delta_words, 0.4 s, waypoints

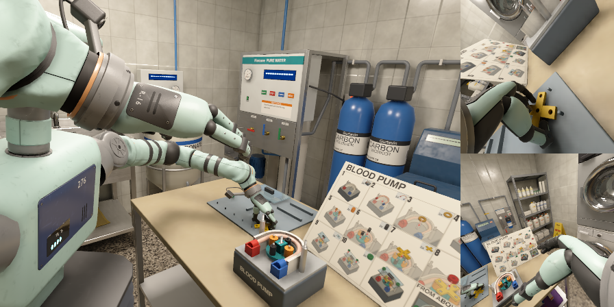R -28 79 319, 22 56 80, 96 4 -29, 81, tips 13 -10 103, 18 89 104, 3 90 105. L 144 506 840, 13 99 0, -72 10 69, 26, tips 13 -13 91, 13 -65 92, 5 -37 62. Base. Camera 516, 1 28 96, 100 -5 0

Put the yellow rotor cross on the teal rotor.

R near 1 tipaway 0 L right 0 tipaway 0 close 6t501496500i501505500m500500500 B500500500
